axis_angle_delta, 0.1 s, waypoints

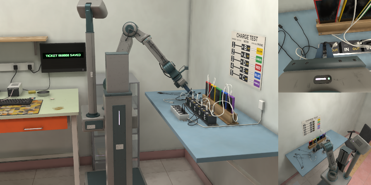R -43 -497 95, 0 -65 -76, -100 1 0, 11. Base. Camera -2159 248 670, 95 -18 -25, -19 -98 0

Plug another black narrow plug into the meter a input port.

position: 0.0 0.1 -0.5; rotation: -0.09 -0.98 -0.16 0.5; gripper: 0.0
base: 0.0 0.0 0.0
